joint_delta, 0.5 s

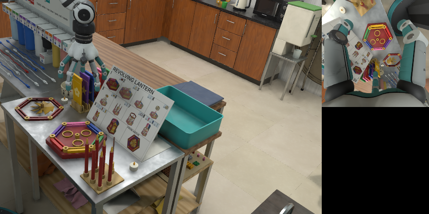R joints 38 18 118 0 45 -127, 417 -281 1162, 0 0 -100, 1 100 0, 153, tips 0 -85 147, 80 -26 147, 50 68 147, -50 68 147, -80 -26 147. Torso joints 883. Base. Camera -258 -1159 1715, 70 51 -50, 65 -75 14

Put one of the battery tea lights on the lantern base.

R523594427500482503465t500514500i481506500m488483500r512483500l519506500 B500500500
